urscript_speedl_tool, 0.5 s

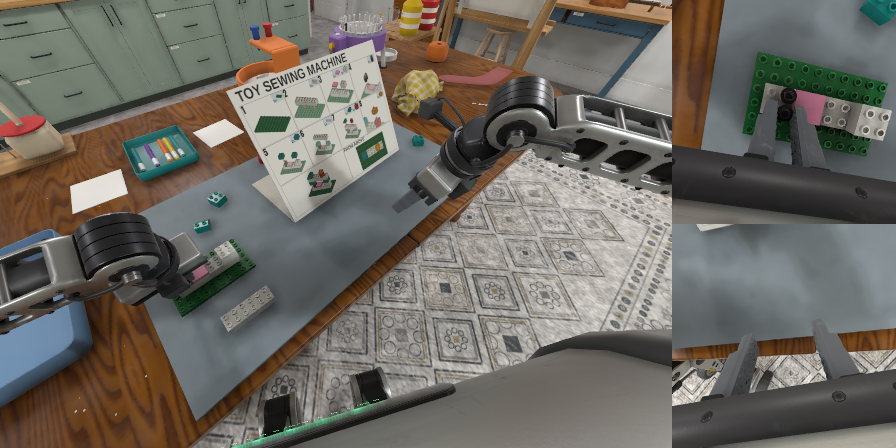R 136 330 323, -32 90 28, 66 0 75, 54. L -285 421 199, -24 93 26, 73 0 68, 15. Base. Head -14 52. Camera 483, 0 79 62, 100 0 0

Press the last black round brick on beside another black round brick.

speedl(in_tool([0.000, 0.000, 0.000, 0.00, 0.00, 0.00]), a=5) # right
rq_move(131) # right
speedl(in_tool([-0.006, 0.001, 0.019, 0.00, 0.00, 0.00]), a=5) # left
rq_move(255) # left
set_base([0.000, 0.000, 0.000])
set_head([0.00, 0.00])
